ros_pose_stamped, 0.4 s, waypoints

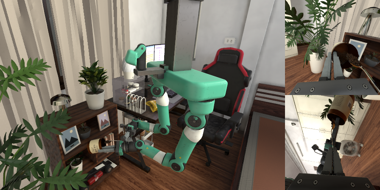R 279 -122 706, 60 80 4, 7 0 -100, 2. L 429 -94 699, 94 -31 -10, -28 -93 25, 5. Base. Camera 456 708 1368, -32 -87 -37, -94 35 1
right_pose: {position: {x: 0.2789, y: -0.1221, z: 0.7057}, orientation: {x: -0.663, y: 0.202, z: -0.249, w: 0.677}}
right_gripper: {position: 0.0022}
left_pose: {position: {x: 0.4286, y: -0.0943, z: 0.6987}, orientation: {x: 0.741, y: -0.025, z: 0.644, w: 0.190}}
left_gripper: {position: 0.0051}
base: {forward: 0.0000, left: 0.0000, turn_left: 0.000}

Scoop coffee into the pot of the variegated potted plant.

right_pose: {position: {x: 0.2515, y: -0.1353, z: 0.7221}, orientation: {x: -0.656, y: 0.210, z: -0.269, w: 0.674}}
right_gripper: {position: 0.0003}
left_pose: {position: {x: 0.4287, y: -0.0942, z: 0.7006}, orientation: {x: 0.758, y: -0.026, z: 0.626, w: 0.183}}
left_gripper: {position: 0.0034}
